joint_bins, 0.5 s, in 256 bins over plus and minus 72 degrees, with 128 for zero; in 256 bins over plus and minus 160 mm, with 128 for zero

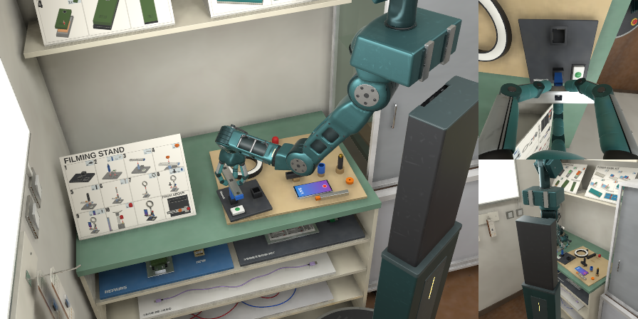R joints -16 26 69 -35 -81 -107, 551 76 129, 1 6 -100, -57 82 4, 31, tips 0 -22 150, 18 10 150, -25 14 152. Torso joints 830. Base. Camera -513 991 1375, 58 -51 -64, -71 -70 -7

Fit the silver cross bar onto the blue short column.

128 127 126 129 131 129 28 128 128 128 128 128 128 128 128 128 128 128 128 128
